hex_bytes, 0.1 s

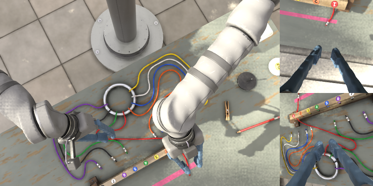R -104 741 -36, 48 86 -16, -81 37 -45, 13. L 154 727 -123, 31 75 -58, 88 0 47, 24. Camera 877, 0 99 13, 100 0 0

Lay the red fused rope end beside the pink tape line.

done
